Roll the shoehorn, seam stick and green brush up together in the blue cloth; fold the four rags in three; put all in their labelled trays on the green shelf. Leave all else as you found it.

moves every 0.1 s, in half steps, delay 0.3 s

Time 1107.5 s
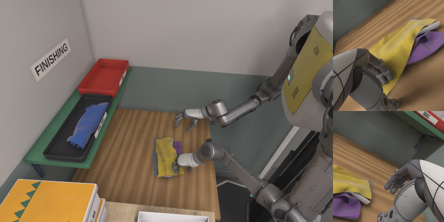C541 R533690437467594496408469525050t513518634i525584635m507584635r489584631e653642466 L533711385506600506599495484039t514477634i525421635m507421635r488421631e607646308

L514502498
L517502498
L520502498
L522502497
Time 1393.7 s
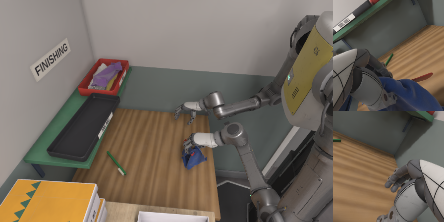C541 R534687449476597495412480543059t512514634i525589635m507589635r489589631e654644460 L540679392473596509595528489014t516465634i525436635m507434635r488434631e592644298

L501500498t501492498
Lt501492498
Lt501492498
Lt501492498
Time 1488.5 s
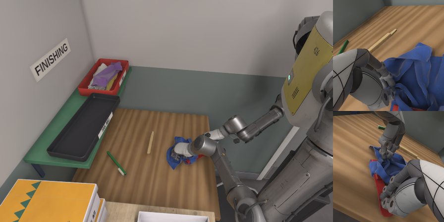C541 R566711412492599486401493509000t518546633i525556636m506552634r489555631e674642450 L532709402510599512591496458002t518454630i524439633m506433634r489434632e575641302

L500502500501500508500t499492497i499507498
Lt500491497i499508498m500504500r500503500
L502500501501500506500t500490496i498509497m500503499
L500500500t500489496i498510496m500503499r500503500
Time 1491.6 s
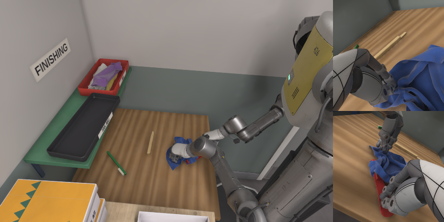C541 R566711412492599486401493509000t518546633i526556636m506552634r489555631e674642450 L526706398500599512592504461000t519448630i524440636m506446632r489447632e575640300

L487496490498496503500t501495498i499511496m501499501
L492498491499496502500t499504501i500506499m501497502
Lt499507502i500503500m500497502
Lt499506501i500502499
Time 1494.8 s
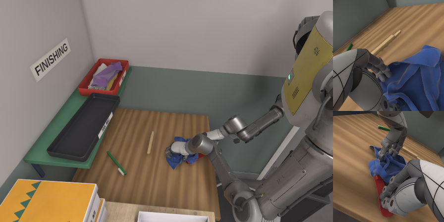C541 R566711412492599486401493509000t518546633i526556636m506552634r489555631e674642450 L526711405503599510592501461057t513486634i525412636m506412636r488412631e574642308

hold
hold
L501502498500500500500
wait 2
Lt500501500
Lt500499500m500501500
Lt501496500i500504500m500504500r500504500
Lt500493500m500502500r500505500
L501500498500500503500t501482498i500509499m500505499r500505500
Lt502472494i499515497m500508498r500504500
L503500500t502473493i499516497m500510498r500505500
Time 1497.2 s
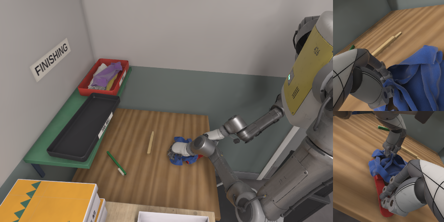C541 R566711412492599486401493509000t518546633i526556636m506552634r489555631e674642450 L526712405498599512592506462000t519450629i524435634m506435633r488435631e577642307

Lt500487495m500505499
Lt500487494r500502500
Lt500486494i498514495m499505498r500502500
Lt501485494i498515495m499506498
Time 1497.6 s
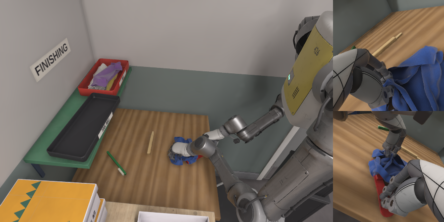C541 R566711412492599486401493509000t518546633i526556636m506552634r489555631e674642450 L526712405496599513592508462000t519450629i525436634m507437633r488438631e578643307

Lt501485494
Lt501485493r500501500
Lt501484493i498516494m500506498r500502500
Lt501484493
Lt501484493
Lt501483492i498517493m500507497r500501500
Lt501483492
Rt500501499 Lt501483492
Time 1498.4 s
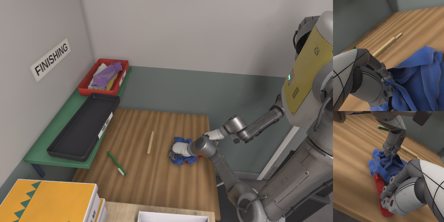C541 R566711412492599486401493509000t518546633i526556636m506552634r489555631e674642450 L526712405496599513592509462000t519450631i524436636m506439635r488442631e578643307

Lt501483492
Lt501483492
Lt501483492
Lt501483492
Rt500502500 Lt501483492
Lt501483492
L501498498t501483492
L500494497t501483492
L497490498498498499500t501483492
L497488498498496499500t501483492
L495488496498496499500t501483492
L494488495498496499500t501483492
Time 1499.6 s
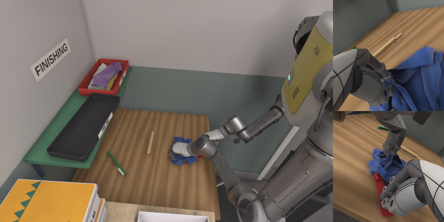C541 R566711412492599486401493509000t518546633i526556636m506552634r489555631e674642450 L526712404496599513592509462000t519450631i524436636m506439635r488442631e578643307

L491488495497496500500t501483492
L491490493t501483492
L489490491498498499500t501483492
L486490489t501483492e483494492
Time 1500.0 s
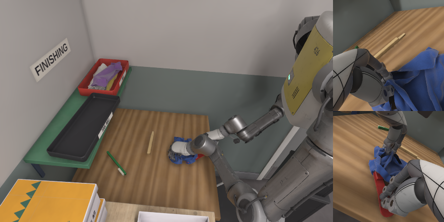C541 R566711412492599486401493509000t518546633i526556636m506552634r489555631e674642450 L525709404497599511593507464000t519450631i524436636m506439634r488442631e577642307

L483490489500498500500t501483492e483494492
L480490487500496500500t501483492e486494492
L478492485t501483492
L477492484500498500500t501483492
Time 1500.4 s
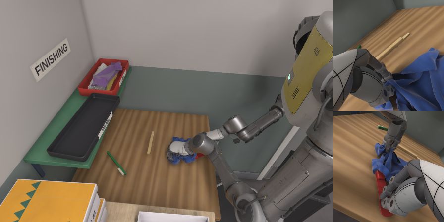C541 R566711412492599486401493509000t518546633i526556636m506552634r489555631e674642450 L523708402497599510594506466000t519450631i524436636m506439634r488442631e576642306

L477494484502498501500t501483492
L485496490t501483492
L495498496t501483492
Lt501483492
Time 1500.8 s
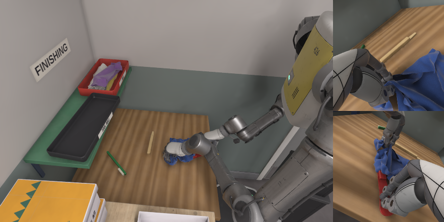C541 R566711412492599487401493509000t518546633i526556636m506553634r489555631e674642450 L518706400497599510594506467000t519450631i524436636m506439634r488442631e573641304

Lt501483492
Lt501483492
Lt501483492
Lt501483492
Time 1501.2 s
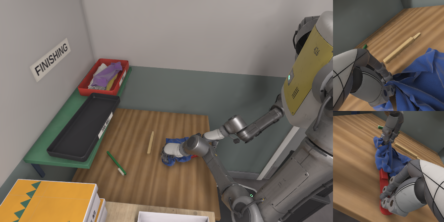C541 R566711412492599487401493509000t518546633i526556636m506553634r489555631e674642450 L516706398496599511595507468000t519450631i524436636m506439634r488442631e572640303

Lt501483492
Lt501483492
Lt501483492
Lt501483492
Lt501483492
Lt501483492
Lt501483492
Lt501483492
Lt501483492
Lt501483492
Lt501483492
Lt501483492
Lt501483492
Lt501483492
Lt501483492
Lt501483492
Lt501483492
Lt501483492
Lt501483492
Lt501483492
Lt501483492
Lt501483492
Lt501483492
Lt501483492
Lt501483492
Lt501483492
Lt501483492
Lt501483492
Lt501483492
Lt501483492
Lt501483492
Lt501483492
Lt501483492
Lt501483492
Lt501483492
Lt501483492
Lt501483492
Lt501483492
Lt501483492
Lt501483492
Lt501483492
Lt501483492
Lt501483492
Lt501483492
Lt501483492
Lt501483492
Lt501483492
Lt501483492
Lt501483492
Lt501483492
Lt501483492
L494496498500498500500t501483492
L487494497499496502500t501483492
L482494496t501483492
L482494496500496503500t501483492
L482494496500496503500t501483492
L482492496500496503500t501483492
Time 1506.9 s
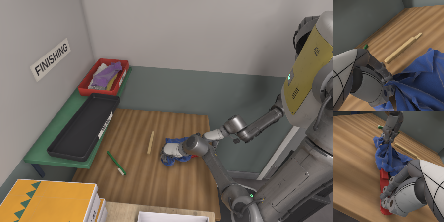C541 R566711412492599486401493509000t518546633i526556636m506553634r489555631e674642450 L514705398496599510595507469000t519450631i524436636m506439634r488442631e572640304

L484492498500496503500t501483492
L483492499498496503500t501483492
L483494499498496503500t501483492
L483494499500496503500t501483492
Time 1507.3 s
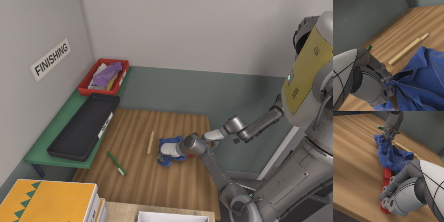C541 R566711412492599487401493509000t518546633i526556636m506553634r489555631e674642450 L510704397494599510596508472000t519450631i524436636m506439634r488442631e571640304

L483492499500496503500t501483492
L483490499500496503500t501483492
L483490499500496503500t501483492e486496504
L483492499500496503500t501483492
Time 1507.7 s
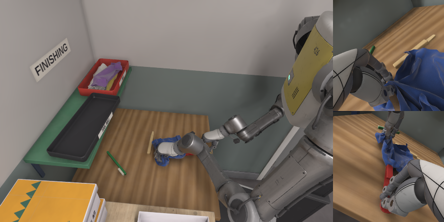C541 R566711412492599486401493509000t518546633i526556636m506553634r489555631e674642450 L506703397492599509596510474000t519450631i524436636m506439634r488442631e570640306

L483490499499496502500t501483492
L483490499499496502500t501483492
L482490501500496503500t501483492
L482490501500494503500t501483492
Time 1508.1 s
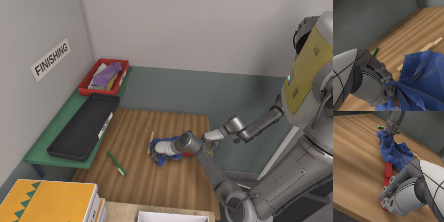C541 R566711412492599486401493509000t518546633i526556636m506553634r489555631e674642450 L502702397490599509597512477000t519450631i524436636m506439634r488442631e568639307

L484490500t501483492
L484488500499496502500t501483492
L490492500t501483492
L497496500t501483492
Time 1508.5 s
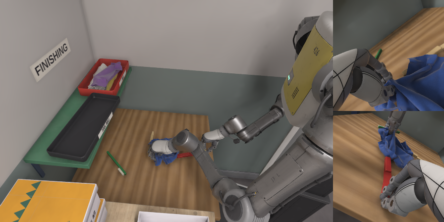C541 R567711412492599486401493509000t518546633i526556636m506553635r489555631e674642449 L499700397489599509597513479000t519450631i524436636m506439634r488442631e566639309

Lt501483492
Lt501483492
Lt501483492
Lt501483492
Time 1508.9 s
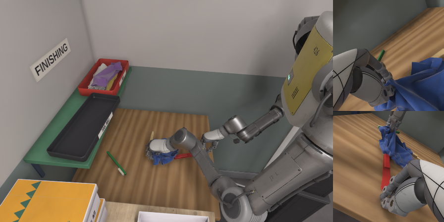C541 R566711412492599486401493509000t518546633i526556636m506553635r489555631e674642449 L496699397488599508597513482000t519450631i524436636m506439634r488442631e565639310

Lt501483492
L503496500t501483492
R500492500 L500484500t501483492
R500482500 L498470499502498501500t501483492
R503478500 L497462498t501483492
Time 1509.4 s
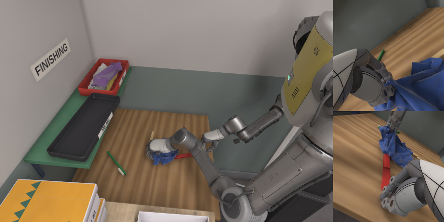C541 R566711412492599486401493509000t518546633i526556636m506553635r489555631e674642449 L496699397488599508597513482000t519450631i524436636m506439634r488442631e565639310

R503478500 L497460498500498500500t501483492e486492492
R502480501 L497458498t501483492
R502480501i499498499 L498458496500498500500t501483492
R502480501500504500500t499497500i500503500m500505501r500504501 L498458496500498500500t501483492
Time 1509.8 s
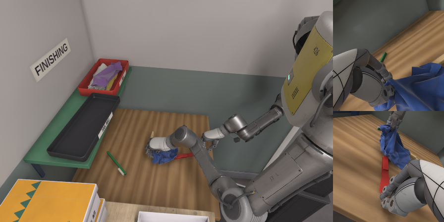C541 R566709412492599486401493509000t518546633i526556636m506553635r489555631e674642450 L495695397487599508598514483000t519450631i524436636m506439634r488442631e565638309

R500480503502508501500t498486501i502512501m500510501r500510500 L499456494500498500500t501483492
R499480504502512501500t497479501i501517501m500524503r500515500 L502456494500498500500t501483492
R499480504500512500500t497482500i500517500m500518500r500517500 L501456493t501483492
R498480506501512498500t499491500i498510499r500511500e500502487 L500454490500498503500t501483492e487492490
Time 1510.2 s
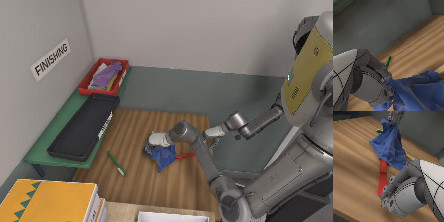C541 R566705413492599486401493509000t518546633i525556636m506553635r489555631e675641451 L495687396487599508598514484000t519450631i524436636m506439634r488442631e563637307

R495480509501512498500r500506500e497502488 L501454488502500504500t501483492
R494480511503512500500e498502486 L504452485502500504500t501483492
R496480512502512501500t500501500i500499500 L503450480501500506500t501483492
R493480512502512501500i500499500 L507450475502500507500t501483492
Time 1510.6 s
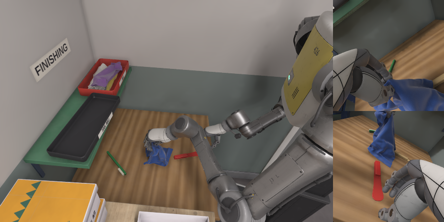C541 R566700414491599488402493518035t514525634i526576636m506575636r489575632e676642447 L494676395487599508598515485000t519450631i524436636m506439634r488442631e561636305

R492482514501512498500 L508450473t501483492
R490482515501512498500 L506450469502500504500t501483492
R491482518500512500500 L505450471502500507500t501483492
R490482520502512501500 L505454471502500507500t501483492e496488469
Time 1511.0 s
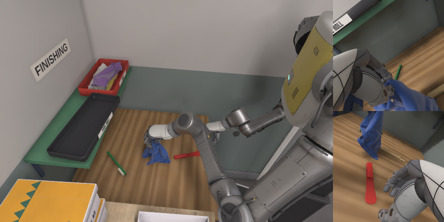C541 R564696417490599489404493527035t514525634i525576636m506576635r489577632e677642444 L495666391483598510597519485000t519450631i524436636m506439634r488442631e561635301

R490482520503512500500 L507454472501500506500t501483492
R488482521503512500500 L507454472501502506500t501483492
R487482520500512500500 L508456473502502507500t501483492
R493488512500508500500 L509460472502502507500t501483492
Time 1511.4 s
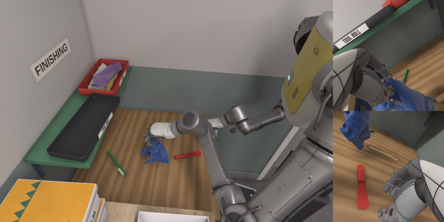C541 R562693420489599490407493535035t514525634i525576636m506576635r489577632e675643441 L496656385479597512596523486000t519450631i524436636m506439635r488443631e561633294

L509460472502502507500t501483492
L509460472501502508500t501483492
R502500501 L511460470501502508500t501483492e500484467
L511462470502502507500t501483492e501482463
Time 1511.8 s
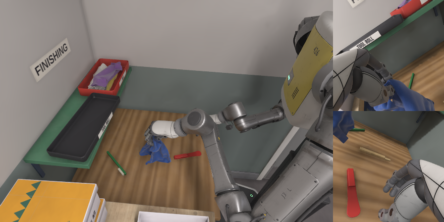C541 R559690424489599492410494542035t514525634i525576636m506576635r489577632e673643439 L497647379475596514595527485000t519450631i524436636m506439635r488443631e562631288

L511462470502502507500t501483492
L511464470501502508500t501483492
L512466471499502507500t501483492
L509478482t501483492
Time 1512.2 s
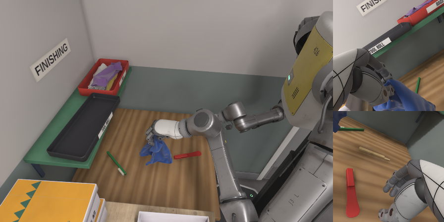C541 R559690424489599492410493542035t514525634i525576636m506576635r489577632e673644439 L498639373470594515593533484000t519450631i524436636m506439635r488443631e563628281

L506490492t501483492
L503498500500500500500t501483492
Lt501483492
Lt501483492
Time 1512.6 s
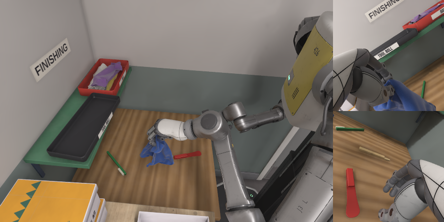C541 R559690424489599492410493542035t514525634i525576636m506576635r489577632e673644439 L500633367466593516591537482000t519450631i524436636m506439635r488443631e565625275

Lt501483492
Lt501483492
Lt501483492
Lt501483492
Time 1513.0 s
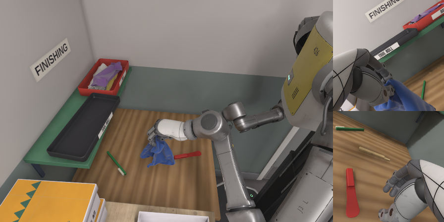C541 R559690424489599492410493542035t514525634i525576636m506576635r489577632e673644439 L500633367466593516591537482000t519450631i524436636m506439635r488443631e565625275

Lt501483492
Lt501483492
Lt501483492
Lt501483492
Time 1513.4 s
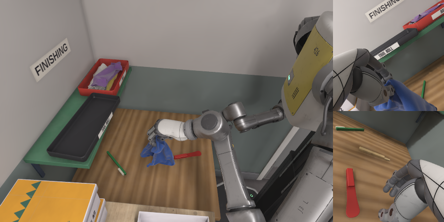C541 R559690424489599492410493542035t514525634i525576636m506576635r489577632e673644439 L500633367466593516591537482000t519450631i524436636m506439635r488443631e565625275

Lt501483492
Lt501483492
Lt501483492
Lt501483492
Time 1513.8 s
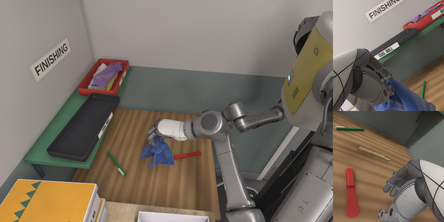C541 R559690424489599492410493542035t514525634i525576636m506576635r489577632e673644439 L500633367466593516591537482000t519450631i524436636m506439635r488443631e565625275

Lt501483492
Lt501483492
Lt501483492
Lt501483492
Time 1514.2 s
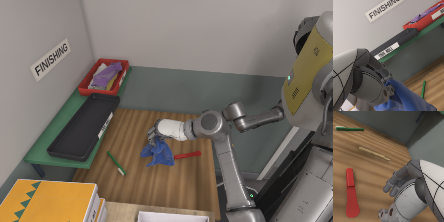C541 R559690424489599492410493542035t514525634i525576636m506576635r489577632e673644439 L500633367466593516591537482000t519450631i524436636m506439635r488443631e565625275

Lt501483492
Lt501483492
Lt501483492
Lt501483492
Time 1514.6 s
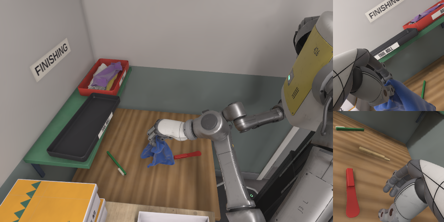C541 R559690424489599492410493542035t514525634i525576636m506576635r489577632e673644439 L500633367466593516591537482000t519450631i524436636m506439635r488443631e565625275

Lt501483492
Lt501483492
Lt501483492
Lt501483492
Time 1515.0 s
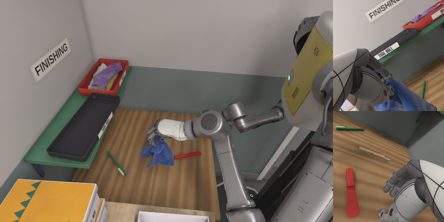C541 R559690424489599492410493542035t514525634i525576636m506576635r489577632e673644439 L500633367466593516591537482000t519450631i524436636m506439635r488443631e565625275

Lt501483492
Lt501483492
Lt501483492
Lt501483492
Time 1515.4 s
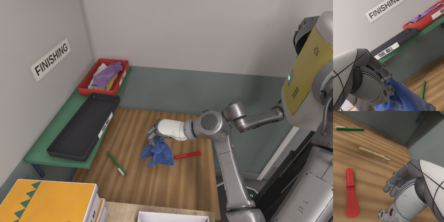C541 R559690424489599492410493542035t514525634i525576636m506576635r489577632e673644439 L500633367466593516591537482000t519450631i524436636m506439635r488443631e565625275

Lt501483492
Lt501483492
Lt501483492
Lt501483492
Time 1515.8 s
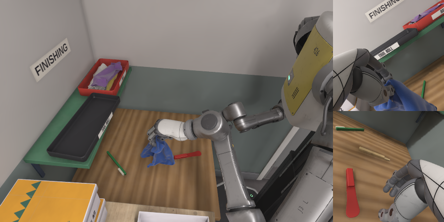C541 R559690424489599492410493542035t514525634i525576636m506576635r489577632e673644439 L500633367466593516591537482000t519450631i524436636m506439635r488443631e565625275

Lt501483492
Lt501483492
Lt501483492
Lt501483492
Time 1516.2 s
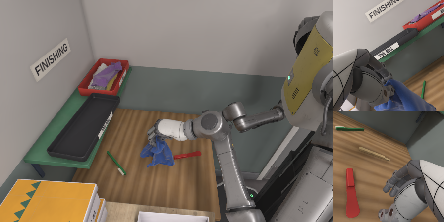C541 R559690424489599492410493542035t514525634i525576636m506576635r489577632e673644439 L500633367466593516591537482000t519450631i524436636m506439635r488443631e565625275

Lt501483492
Lt501483492
Lt501483492
Lt501483492
Lt501483492
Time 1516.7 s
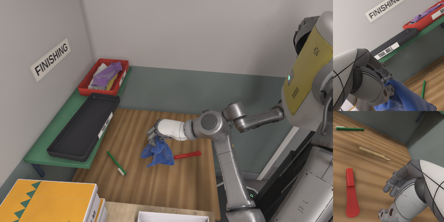C541 R559690424489599492410493542035t514525634i525576636m506576635r489577632e673644439 L500633367466593516591537482000t519450631i524436636m506439635r488443631e565625275

Lt501483492
Re494500518 Lt501483492
Re480500564 Lt501483492
R502498501e465496602 Lt501483492
Re450492618 Lt501483492
Re441484617 Lt501483492
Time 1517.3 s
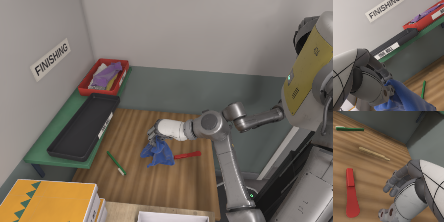C541 R559690424489599492410493542035t514525634i525576636m506576635r489577632e672644440 L500633367466593516591537482000t519450631i524436636m506439635r488443631e565625275

Re433478610 Lt501483492
R503498500e427474603 Lt501483492
Re419470596 Lt501483492
Re413464587 Lt501483492
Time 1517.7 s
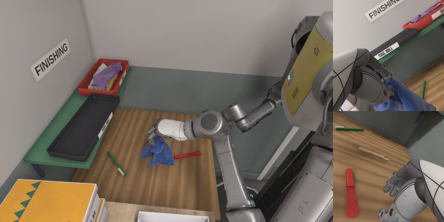C541 R559690424489599493410493543034t514525634i525576636m506576635r489577632e664642462 L500633367466593516591537482000t519450631i524436636m506439635r488443631e565625275

R503502500 Lt501483492
Lt501483492
Lt501483492
Lt501483492
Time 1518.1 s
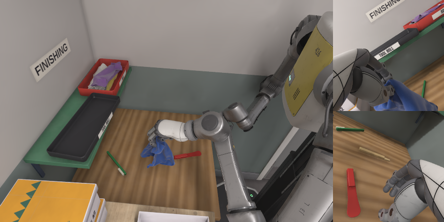C541 R559690424489599493410493543034t514525634i525576636m506576635r489577632e656639473 L500633366466593516591537483000t519450631i524436636m506439635r488443631e565625275

Lt501483492
Lt501483492
Lt501483492
Lt501483492
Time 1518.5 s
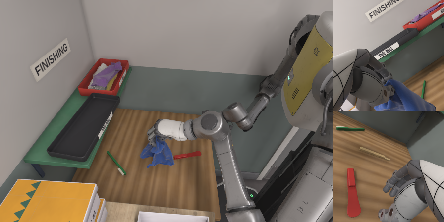C541 R559690423489599492410493542034t514525634i525576636m506576635r489577632e656639473 L500633367466593516591537482000t519450631i524436636m506439635r488443631e565625275

Lt501483492
Lt501483492
Lt501483492
Lt501483492
